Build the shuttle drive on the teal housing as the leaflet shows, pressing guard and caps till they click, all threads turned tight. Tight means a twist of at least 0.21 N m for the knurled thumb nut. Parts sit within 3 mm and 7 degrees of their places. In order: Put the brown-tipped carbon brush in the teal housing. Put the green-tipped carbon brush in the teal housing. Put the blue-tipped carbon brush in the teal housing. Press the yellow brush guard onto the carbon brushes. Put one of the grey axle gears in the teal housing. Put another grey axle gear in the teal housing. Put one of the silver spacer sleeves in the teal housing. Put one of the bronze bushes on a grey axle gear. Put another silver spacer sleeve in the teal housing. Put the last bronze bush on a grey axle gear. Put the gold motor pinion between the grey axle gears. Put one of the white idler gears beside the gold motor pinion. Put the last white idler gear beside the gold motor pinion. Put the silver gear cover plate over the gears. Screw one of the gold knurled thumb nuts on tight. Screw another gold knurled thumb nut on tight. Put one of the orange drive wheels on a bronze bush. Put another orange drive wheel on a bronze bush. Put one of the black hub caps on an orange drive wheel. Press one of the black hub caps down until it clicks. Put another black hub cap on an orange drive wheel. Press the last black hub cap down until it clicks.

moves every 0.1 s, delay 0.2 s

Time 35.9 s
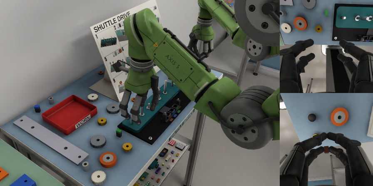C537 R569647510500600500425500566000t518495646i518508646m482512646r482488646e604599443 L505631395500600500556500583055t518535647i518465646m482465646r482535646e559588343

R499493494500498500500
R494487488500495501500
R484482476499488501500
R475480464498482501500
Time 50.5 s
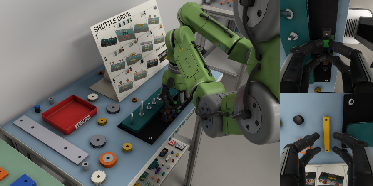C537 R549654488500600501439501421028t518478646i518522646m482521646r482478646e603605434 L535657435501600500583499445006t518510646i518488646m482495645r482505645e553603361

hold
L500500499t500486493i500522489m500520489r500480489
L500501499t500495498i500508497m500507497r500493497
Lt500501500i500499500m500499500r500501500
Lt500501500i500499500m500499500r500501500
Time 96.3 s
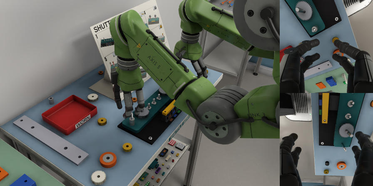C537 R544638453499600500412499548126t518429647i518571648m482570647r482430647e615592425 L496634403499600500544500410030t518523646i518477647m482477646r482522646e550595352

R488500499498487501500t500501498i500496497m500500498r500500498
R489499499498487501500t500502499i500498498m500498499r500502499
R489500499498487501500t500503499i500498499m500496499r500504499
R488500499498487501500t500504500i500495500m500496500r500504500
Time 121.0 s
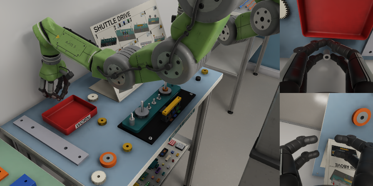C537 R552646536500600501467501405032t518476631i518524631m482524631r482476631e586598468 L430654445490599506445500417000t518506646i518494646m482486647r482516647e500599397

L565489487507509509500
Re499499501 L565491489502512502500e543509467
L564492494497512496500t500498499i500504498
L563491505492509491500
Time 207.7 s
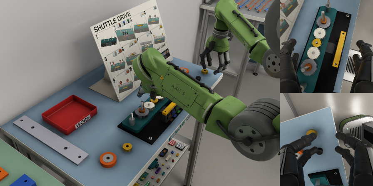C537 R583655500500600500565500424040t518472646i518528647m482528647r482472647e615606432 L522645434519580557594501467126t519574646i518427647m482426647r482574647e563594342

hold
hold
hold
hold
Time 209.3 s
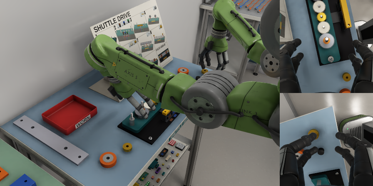C537 R583655500500600500565500424040t518472646i518528647m482528647r482472647e615607431 L500644422534589530565501424112t519564647i518436647m482436647r482564647e542589356

L473504485497518506500t500496500i500504500m500504500r500496500
L473504485497519506500t500494500i500505500m500504500r500496500
L473504485497519507500t500495500i500504500m500504500r500496500
L473504485497519508500t500496500i500504500m500506500r500494500
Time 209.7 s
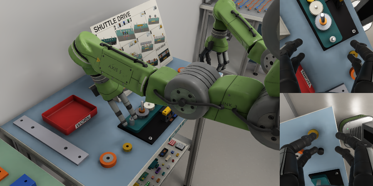C537 R583655500500600500565500424040t518472646i518528647m482528647r482472647e615606431 L489646415533593516542501409102t518559647i518441647m482441647r482560647e533587361

L474504485498519508500t500493500i500505500m500504500r500496500
L474504485499519508500t500492500i500507500m500506500r500494500
L474504484500518507500i500505500
L474504484500518507500t500494500i500505500m500506500r500493500
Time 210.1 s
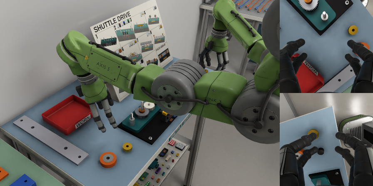C537 R583655500500600500565500424040t518472646i518528647m482528647r482472647e615606431 L478648409527596505516501401089t518551646i518446647m482446647r482554647e527587364

L474505484500519508500i500505500r500496500
L474506485500519508500t500494496i500505500m500506500r500496500
L474506485501519508500i500505499r500495499
L474506484502519508500t500499499i500505497m500505498r500493495
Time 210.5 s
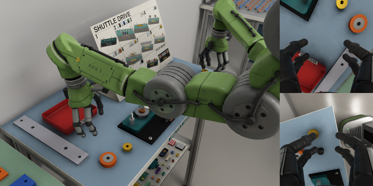C537 R583655500500600500565500424040t518472646i518528647m482528647r482472647e615606431 L466650402518598499489501401076t518544646i518453647m482452647r482548647e522589364

L474507483502519508500t500497495i500505495m500505496r500495496
L474508484502518507500t500495493i500505493m500505493r500495493
L475510485503517507500i500504493m500504493r500495493
L477510487503516506500t500497496i500504493m500504493r500495493
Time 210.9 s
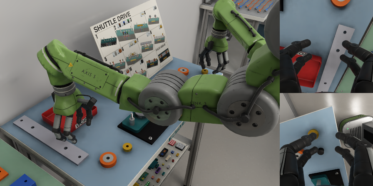C537 R583655500500600500565500424040t518472646i518528647m482528647r482472647e615606431 L455653396508600497463500407063t518539641i518460643m482459644r482541643e520593362

L485510490502511504500i500503495m500504494
L492508495502506503500
L498505497t500500501i500501500m500501500r500499500
L500501499t500499503i500505499m500505499r500495498
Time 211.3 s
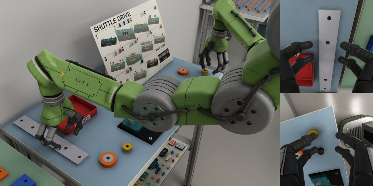C537 R583655500500600500565500424040t518472646i518528647m482528647r482472647e615606431 L447658391502600500446500416054t518535635i518465635m482465635r482535635e517595360

R501499499 L501499500500500501500t500501501i500500499m500500499r500500499
Lt500500498i500499500m500499499
Lt500500497
hold
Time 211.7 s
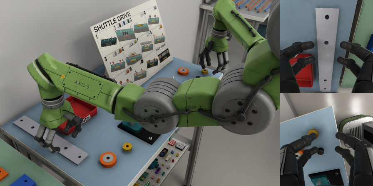C537 R583655500500600500565500424040t518472646i518528647m482528647r482472647e615606431 L446659391500600500444500417052t518535637i518467634m482467634r482533634e517596360

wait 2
L502505498
L504512497
L504521497
L502525499
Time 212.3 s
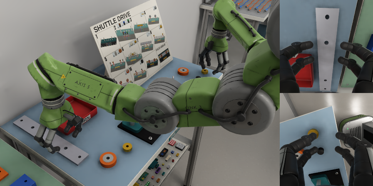C537 R583655500500600500565500424040t518472646i518528647m482528647r482472647e615606431 L446659391500600500444500417053t518535634i518466634m482465634r482534634e517597360

L501521499
L501513500
L502510499
Lt500498498i500503497m500503497r500497497
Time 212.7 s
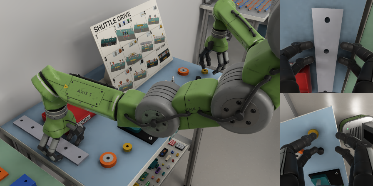C537 R583654500500600500565500424040t518472646i518528647m482528647r482472647e615606431 L447667390500600500444500417053t518535634i518466634m482465634r482534634e517599359

Lt500494497i500505497m500505497r500495497
Li500506498m500506498r500495498
Li500505500m500505500r500495500
Lt500503502i500500501m500500501r500495500
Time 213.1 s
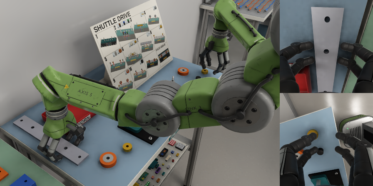C537 R583655500500600500565500424040t518472646i518528647m482528647r482472647e615606431 L447668390500600500444500417050t518533631i518467631m482468631r482532631e517598360

Lt500498501i500507498m500507498r500492498
Lt500491499i500515495m500515494r500485494
Lt500486497i500522491m500522491r500479491
Lt500487497i500520492m500520492
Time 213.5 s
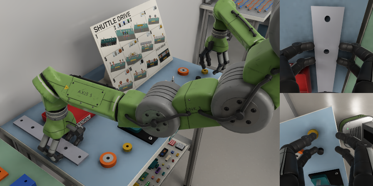C537 R583655500500600500565500424040t518472646i518528647m482528647r482472647e615606431 L447668390499600500445500417046t518531631i518469630m482469630r482530630e517599359

hold
Li500518493
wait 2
L505503498
L508502495501501499500
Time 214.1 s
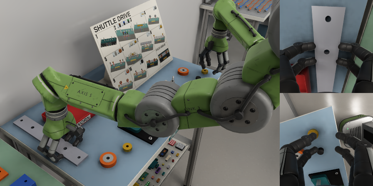C537 R583654500500600500565500424040t518472646i518528647m482528647r482472647e615606431 L446669390499600499444499417042t518530630i518472629m482471629r482529630e517599360

L514501488501502499500
L520501482501502499500
L523502478501503500500
L523502477501504500500
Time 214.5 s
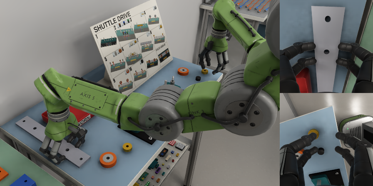C537 R583655500500600500565500424040t518472646i518528647m482528647r482472647e615606431 L449669388500600500443500418042t518529630i518471629m482471629r482529630e520600358

L521502479500503499500
L517502483500502499500
L513502488
L509502492501501499500
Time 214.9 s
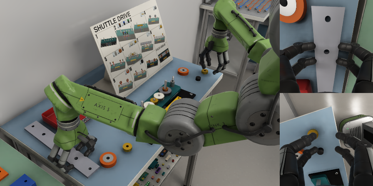C537 R583654500500600500565500424040t518472646i518528647m482528647r482472647e616606431 L458669380499600500439499421042t518529631i518471629m482471629r482529630e529605353

hold
hold
hold
R496497502 Lt500494499i500510497m500510497r500489497
R491495506 Lt500500501i500501500m500501500r500499500
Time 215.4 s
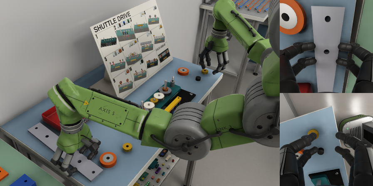C537 R583655500500600500565500424040t518472646i518528647m482528647r482472647e615606431 L460669378500600500438500421042t518529630i518471629m482471629r482529630e533607351

R484496511 Lt500501500i500499500m500499500r500501500
R480500514 Lt500502500i500499500m500499500r500501500
R483503512 Lt500502501i500499500m500499500r500502501
R490504506500500500500 L502501498t500503503i500498502m500498502r500502503
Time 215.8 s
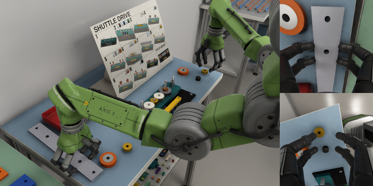C537 R578654503500600500565500424040t518472646i518528647m482528647r482472647e613606435 L460669378500600500438500421045t518530630i518470630m482469630r482531630e533607351

R496503501 L502495498500500500500t500505506i500496505m500496505r500505506
L501489498t500506505i500496505m500496505r500505506
R501499499 L496483502i500498503m500499503r500504504
L489479508t500500499i500501500m500501500r500500499
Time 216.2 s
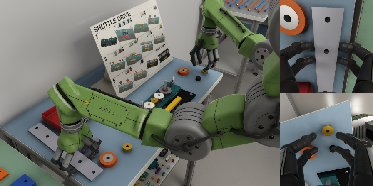C537 R574655506500600500565499424040t518472646i518528647m482528647r482472647e610605439 L461667377500600500438500421052t518534634i518466633m482466633r482534634e533606351

L479479518i500501499m500501499
L472482524t500498498
R500500500 L471487525t500499500
L476493520m500499500
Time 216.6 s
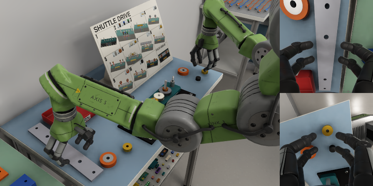C537 R574655505500600500565500424040t518472646i518528647m482528647r482472647e610605439 L454660382500600500438500421053t518535634i518466634m482466634r482535634e528603353

L485499512
L493502506
L499502502
hold
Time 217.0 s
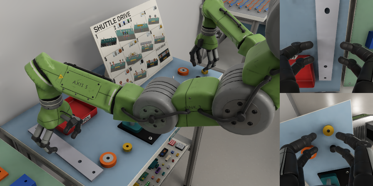C537 R574655506500600500565500424040t518472646i518528647m482528647r482472647e611605439 L445658389501600500438500421053t518535635i518466634m482465634r482535634e517596359

hold
hold
hold
hold
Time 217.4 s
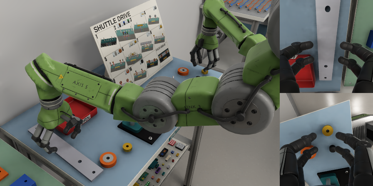C537 R574655506500600500565500424040t518472646i518528647m482528647r482472647e611605439 L445658390500600500438500421053t518535635i518466634m482465634r482535634e516596359

L501503498
L502508497
L503515497
L502519498
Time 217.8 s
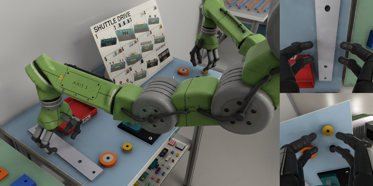C537 R574655506500600500565500424040t518472646i518528647m482528647r482472647e611605439 L445660389500600500438500421053t518535635i518466634m482465634r482535634e516596359

L501516499
L501509500
L502504500
L503501501
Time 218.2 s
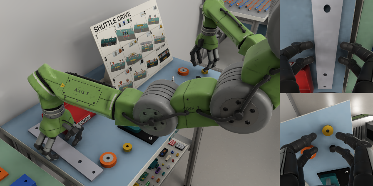C537 R574655506500600500565500424040t518472646i518528647m482528647r482472647e611605439 L445666389500600500438500421053t518535635i518466634m482465634r482535634e516597359

hold
L502499501
hold
hold
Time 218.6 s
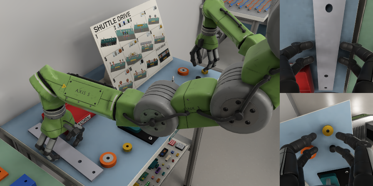C537 R574655506500600500565500424040t518472646i518528647m482528647r482472647e611605439 L446667390500600500438500421053t518535635i518466634m482465634r482535634e517598359

L501495499
L500490498
L499482497
L499479497
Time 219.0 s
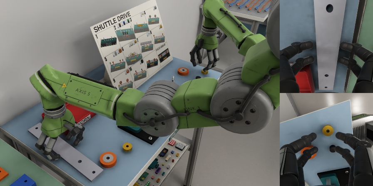C537 R574655506500600500565500424040t518472646i518528647m482528647r482472647e611605439 L446666390500600500438500421053t518535635i518466634m482465634r482535634e517598359

L500484498
hold
L501499500
hold
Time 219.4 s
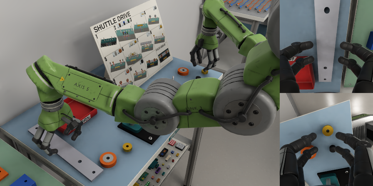C537 R574655506500600500565500424040t518472646i518528647m482528647r482472647e611605439 L446659389500600500438500421053t518535635i518466634m482465634r482535634e517596359

hold
hold
L502505499
L502512499
L502519499
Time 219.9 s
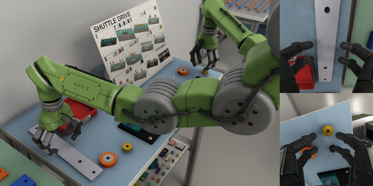C537 R574655506500600500565500424040t518472646i518528647m482528647r482472647e611605439 L445660389500600500438500421053t518535635i518466634m482465634r482535634e517596359

L501522500
L500519500
L500512500
L502510499i500499501
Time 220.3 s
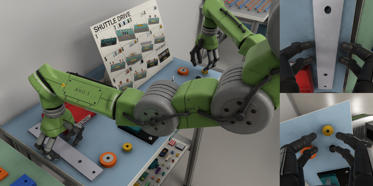C537 R574655506500600500565500424040t518472646i518528647m482528647r482472647e611605439 L446667389500600500438500421053t518535635i518466634m482465634r482535634e517598359

Lt500499498i500503497m500503497r500497497
Lt500495497i500505497m500506497r500495497
Lr500494498
Li500505500m500505500r500495500
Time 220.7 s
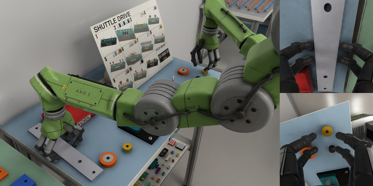C537 R575655506500600500565500424040t518472646i518528647m482528647r482472647e610605439 L445668389499600500438500421052t518534633i518466632m482465633r482535633e516598359

Lt500502503i500500501m500500501r500495501
Lt500499501i500505499m500505499r500495499
Lt500490498i500517494m500517493r500483493
Lt500482493i500528486m500528485r500472485
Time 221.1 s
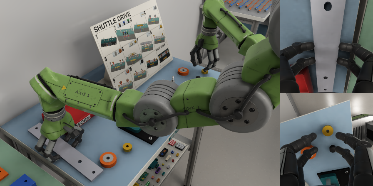C537 R574655506500600500565500424040t518472646i518528647m482528647r482472647e610605439 L445668389499600500438500421046t518531631i518469630m482469630r482531631e516598359

Lt500479492i500529484m500530484r500469483
Lt500480493i500528485r500470484
Li500528486m500528486
hold
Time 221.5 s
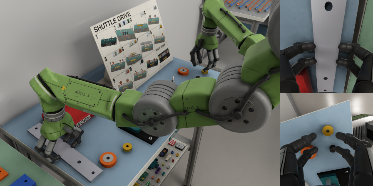C537 R574655506500600500565500424040t518472646i518528647m482528647r482472647e610605439 L445669389499600499438499421042t518530630i518472629m482472629r482529629e516598359

hold
L504500499
L504494499
L504483500501501500500
L504470502501502500500
L509461505501505500500
L514457509500508500500
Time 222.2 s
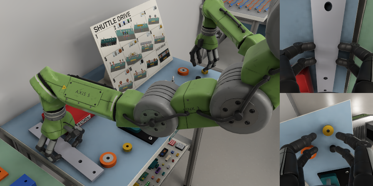C537 R574655506500600500565500424040t518472646i518528647m482528647r482472647e610605439 L446667389500600500438500422042t518529631i518471629m482471629r482529629e517598359

L520459514500511500500
L525464518500514499500
L529470522500517499500
L532474524500518499500
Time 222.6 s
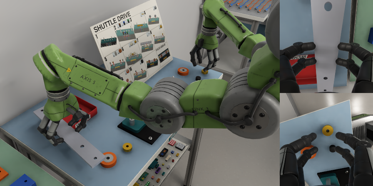C537 R574655506500600500565500424040t518472646i518528647m482528647r482472647e611605439 L451651393499600500430500428042t518529631i518471629m482471629r482529629e521596360

L534478525500519499500
L536481525500520499500
L536484526500522500500
L537487526500522500500
